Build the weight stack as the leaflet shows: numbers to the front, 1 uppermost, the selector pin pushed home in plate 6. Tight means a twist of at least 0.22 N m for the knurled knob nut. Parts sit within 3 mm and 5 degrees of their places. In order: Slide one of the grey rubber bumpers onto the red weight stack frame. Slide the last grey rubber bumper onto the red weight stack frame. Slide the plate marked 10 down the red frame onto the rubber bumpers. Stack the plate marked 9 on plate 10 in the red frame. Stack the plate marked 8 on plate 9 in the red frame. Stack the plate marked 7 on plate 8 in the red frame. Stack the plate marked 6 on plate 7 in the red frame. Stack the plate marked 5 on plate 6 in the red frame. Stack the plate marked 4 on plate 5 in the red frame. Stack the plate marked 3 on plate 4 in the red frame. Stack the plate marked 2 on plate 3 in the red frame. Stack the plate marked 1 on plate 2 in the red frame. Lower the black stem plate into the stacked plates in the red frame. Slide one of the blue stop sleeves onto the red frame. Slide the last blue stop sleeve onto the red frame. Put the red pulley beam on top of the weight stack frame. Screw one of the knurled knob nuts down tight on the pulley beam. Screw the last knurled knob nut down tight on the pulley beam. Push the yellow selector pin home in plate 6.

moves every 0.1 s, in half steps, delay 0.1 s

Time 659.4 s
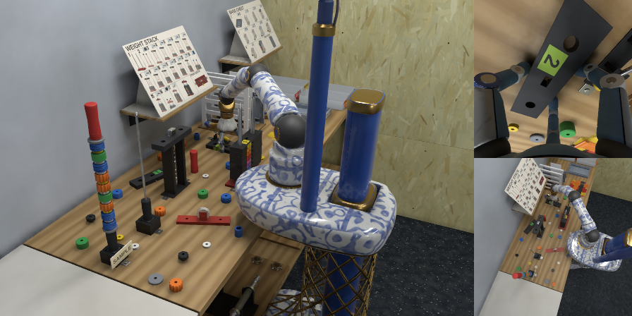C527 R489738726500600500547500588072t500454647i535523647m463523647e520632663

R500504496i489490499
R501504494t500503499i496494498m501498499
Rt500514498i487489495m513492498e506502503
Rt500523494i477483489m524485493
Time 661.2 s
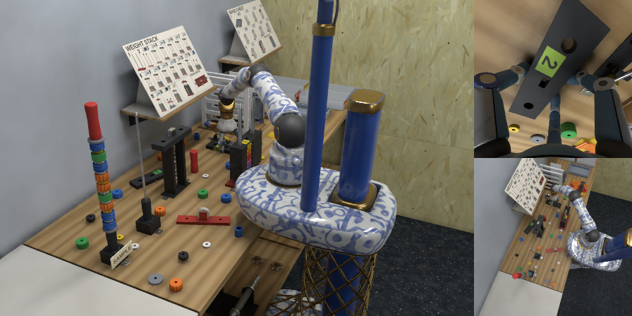C527 R489738725500600500546500589053t500455646i519519644m476519644e521632664

Ri497474493m501481496
hold
Rm500480496
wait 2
R500498500
R500496500t500531491m500481496
R500494500
R500492500i498476494
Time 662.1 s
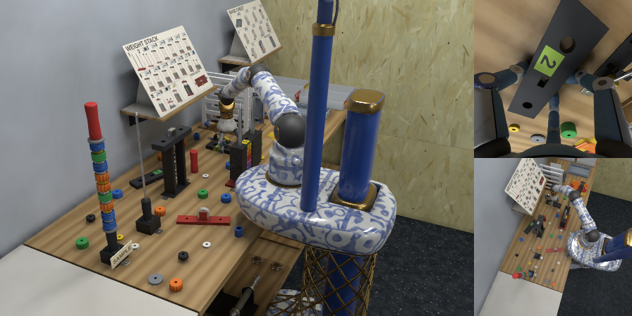C527 R489738725500600500546501589053t500453646i519518644m475517644e521632664

R498490498
R498488498
R500486500
hold
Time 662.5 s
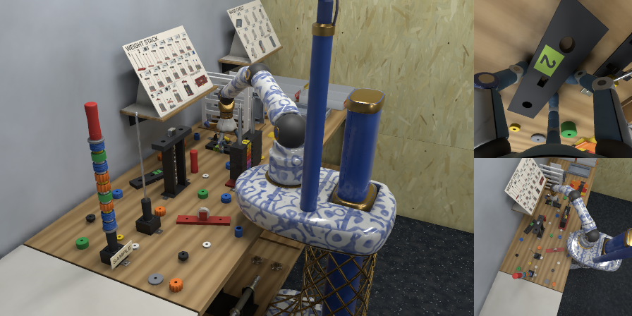C527 R489737725500600500546500589053t500452646i519517644m474516644e521631663

R502486500500502500500
hold
hold
hold
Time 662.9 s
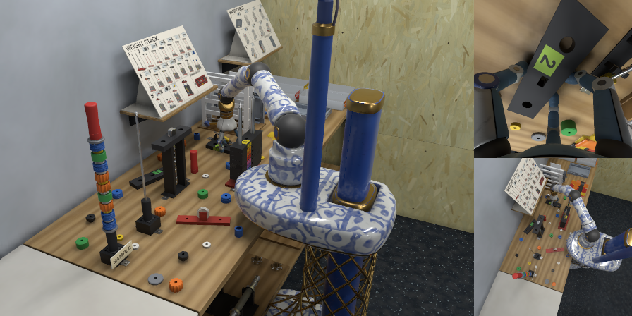C527 R489737725500600500547500588053t500452646i518517644m474516644e521630663

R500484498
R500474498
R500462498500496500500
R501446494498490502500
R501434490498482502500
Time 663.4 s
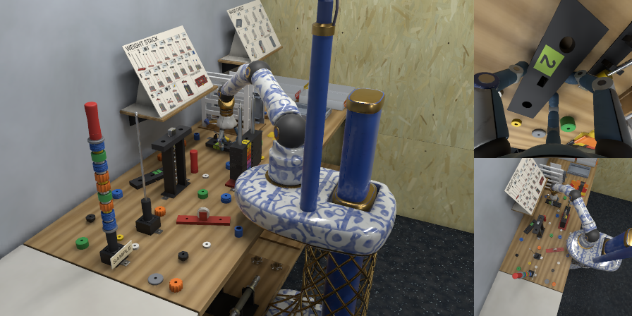C527 R489733725500600501546499589053t500452646i518517644m474516644e521628663

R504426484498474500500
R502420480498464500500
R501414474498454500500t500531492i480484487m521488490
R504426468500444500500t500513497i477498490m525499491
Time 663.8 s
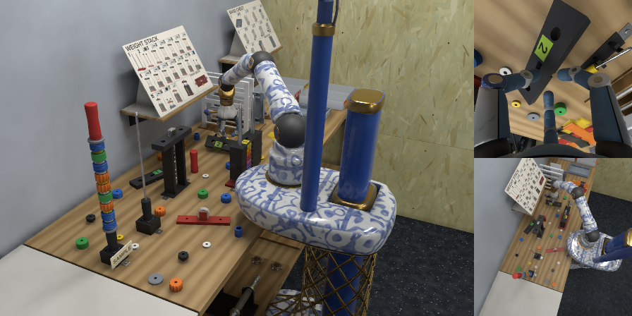C527 R489719723499600500529500596029t500478640i519499640m474502642e524617659

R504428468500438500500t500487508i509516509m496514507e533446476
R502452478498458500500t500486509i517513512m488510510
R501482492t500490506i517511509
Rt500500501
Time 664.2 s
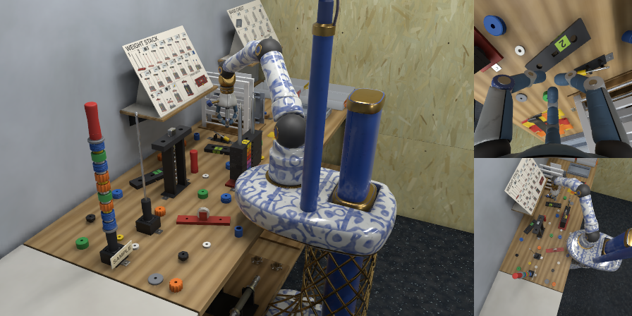C527 R490704717499600501491499600026t500476645i515508644m482510644e530606654

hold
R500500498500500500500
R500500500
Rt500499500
